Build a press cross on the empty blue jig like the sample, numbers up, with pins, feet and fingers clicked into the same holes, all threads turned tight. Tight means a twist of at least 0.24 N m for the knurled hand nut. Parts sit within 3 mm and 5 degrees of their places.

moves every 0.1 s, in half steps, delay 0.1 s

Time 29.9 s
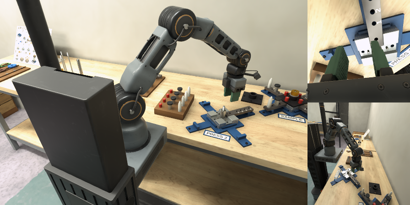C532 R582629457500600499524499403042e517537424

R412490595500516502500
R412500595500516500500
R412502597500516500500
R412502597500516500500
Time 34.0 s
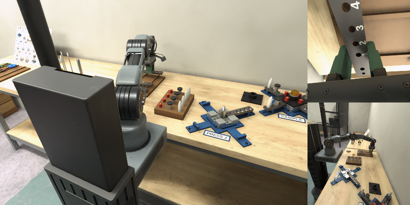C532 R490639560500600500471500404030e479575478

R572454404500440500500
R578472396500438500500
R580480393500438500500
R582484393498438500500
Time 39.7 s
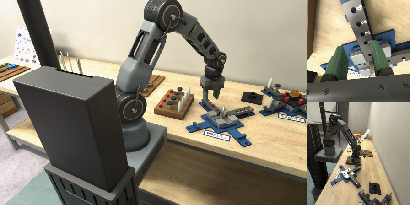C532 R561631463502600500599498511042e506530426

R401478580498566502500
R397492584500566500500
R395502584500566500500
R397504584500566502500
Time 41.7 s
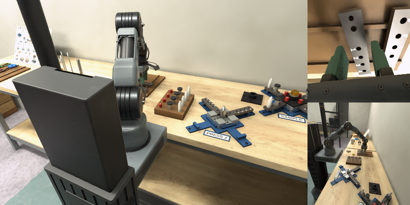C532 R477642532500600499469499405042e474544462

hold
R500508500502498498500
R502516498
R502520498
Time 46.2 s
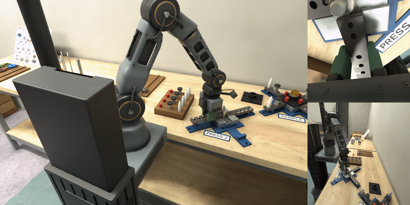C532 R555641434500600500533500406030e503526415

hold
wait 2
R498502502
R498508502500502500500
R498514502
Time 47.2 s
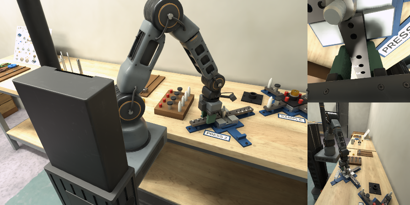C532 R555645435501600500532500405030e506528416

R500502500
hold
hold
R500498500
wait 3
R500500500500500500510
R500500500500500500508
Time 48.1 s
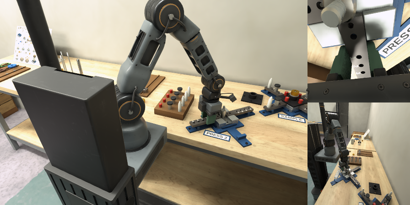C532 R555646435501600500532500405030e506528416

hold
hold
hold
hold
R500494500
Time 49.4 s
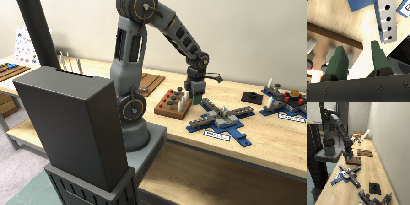C532 R539627450502600500516500401042e487521414

R405504587500520502500
R407504587500520502500
R407504589502522502500
R407504589502522500500
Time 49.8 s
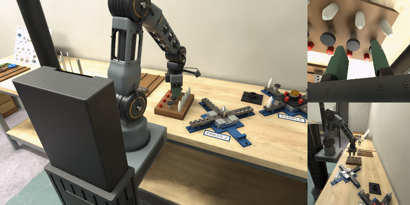C532 R521627467501600499503499400042e481520417

R405506589500522500500
R405506589500520502500
R407506589502520502500
R407504589502522500500
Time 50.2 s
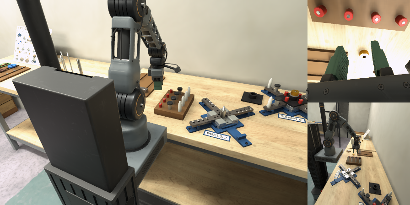C532 R499628488501600499485499401042e479522425

R404506591502522500500
R404510591500520502500
R407520589500520502500
R415532581502520500500
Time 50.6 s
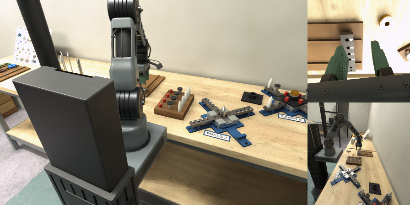C532 R479629508501600499470500405042e474527438

R432548566502518500500
R451554545502514502500
R475548525502510502500
R489532509500506500500
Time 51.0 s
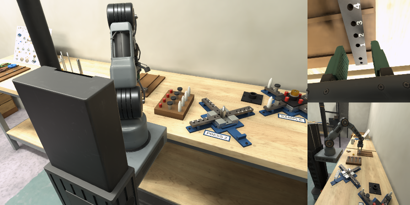C532 R466638519501600500459500409042e469535452

R498516504
hold
hold
R502508498
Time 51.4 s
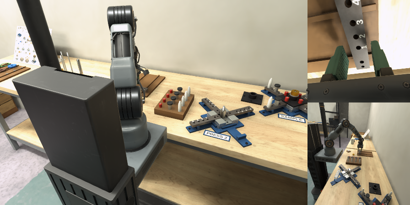C532 R465642521501600500457500410042e468538455

R502518500500502502500
R500522500
R500518500502500500479
R500510500
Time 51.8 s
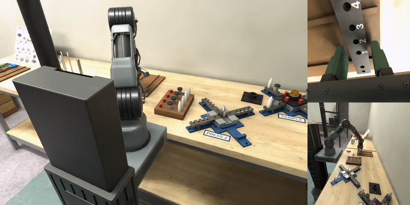C532 R465646521500600500456500410042e468539456

R500504500500500500500
hold
hold
R500500500
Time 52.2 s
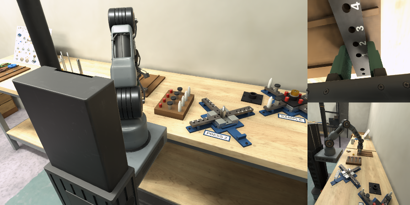C532 R465647520500600500456500410030e468540457

hold
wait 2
R500484500
R504464498500502500500
R521440483500506500500
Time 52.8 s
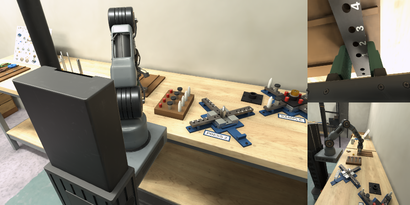C532 R465645521500600500456500410030e468539456

R542424462500512500500
R566432442500516500500
R582452429500518500500
R593470423498518500500
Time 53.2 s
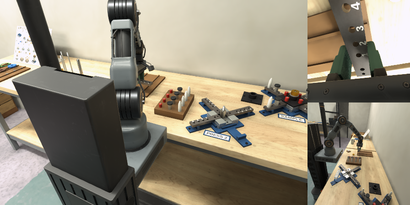C532 R476631511500600501448500415030e472530445

R595478421498518498500
R595484419498518498500
R595486417500518500500
R595486417500518500500
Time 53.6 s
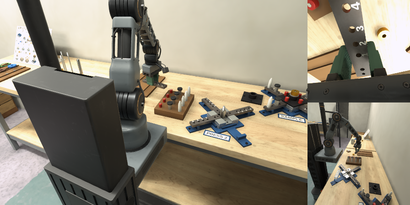C532 R496627494500600500437500423030e478524431

R595486419498516498500
R595486419498516498500
R597486420500518500500
R597484420500518500500
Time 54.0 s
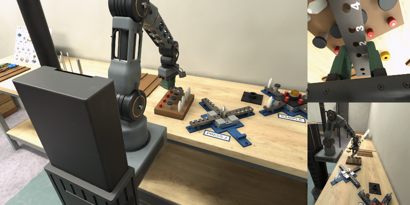C532 R516624476499600501427500432030e481521421

R595484421498518498500
R595486421498518498500
R597486420498518498500
R599484420498516498500
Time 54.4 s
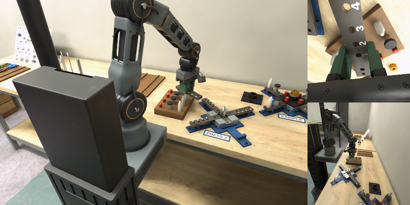C532 R537621459500600501418500442030e484520415

R597484420498516500500
R597486420500518500500
R597488420500518498500
R597494420498518498500
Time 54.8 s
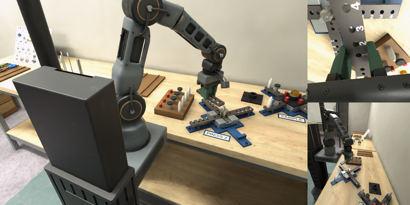C532 R557618441499600501412500453030e491522413

R597504422498518500500
R588530431498518500500
R572556442500516498500
R542574466500510498500
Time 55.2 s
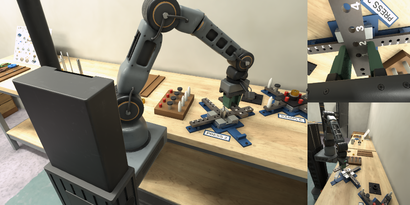C532 R576623425499600500406499465030e504526411

R515576489
R502560500
R500540500
R500524500
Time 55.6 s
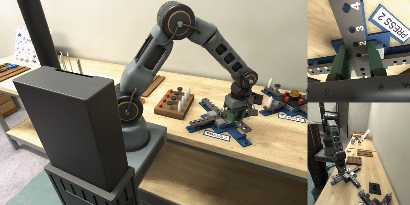C532 R579637422500600501405500468030e514532411

R500516500
R500508500
R500504500
R500502500
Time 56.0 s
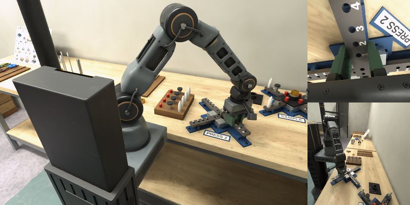C532 R579640422500600501405500468030e516534411

R500502500
hold
R500498500
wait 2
R500508500498500500500
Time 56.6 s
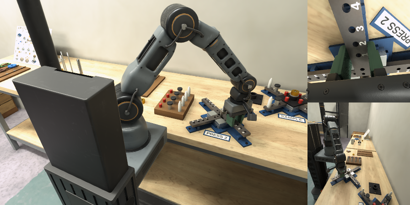C532 R580641422500600501405500468030e517534411

R500520500
R500522502
R500518500
R500510500
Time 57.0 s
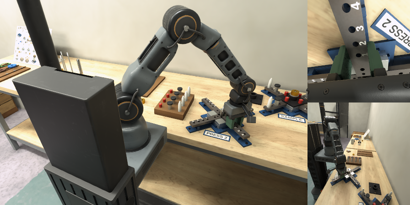C532 R579645422500600500405500468030e519535412

hold
hold
R500498500
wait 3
R500500500500500500510
R500500500500500500508
hold
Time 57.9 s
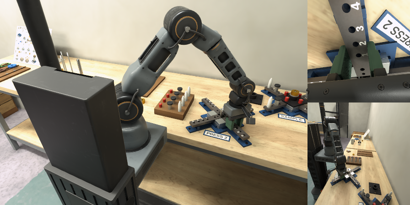C532 R579646422500600500405500468030e519536412

hold
hold
hold
R500498500
R500492500
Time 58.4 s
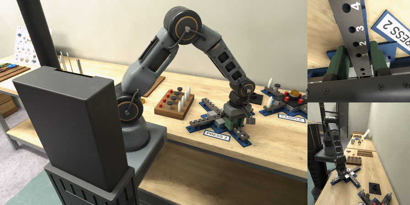C532 R579646422500600500405500468038e519536412

R500480500
R500464500
R509452513498490500516
R533446544490462495500
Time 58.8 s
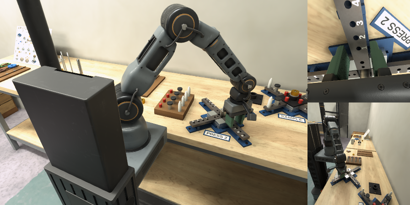C532 R580640423500600500405500467038e517534412

R558454576485440491500
R570472596485432489500
R576490603487430487500
R580500605489430485500
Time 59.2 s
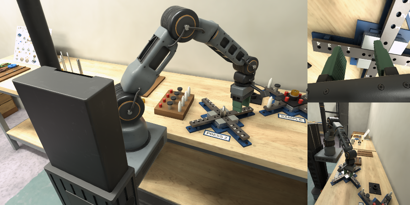C532 R592632439509599491428500430054e518536419

R580502607489430483500
R580504609493430482500
R580506609495430480500
R580510611497430480500
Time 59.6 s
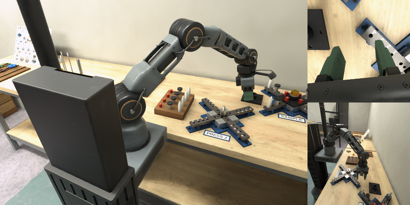C532 R607632460523597491467500406054e526548430

R576516607501434480500
R567524592503442482500
R550528569505452486500
R530530542505466490500
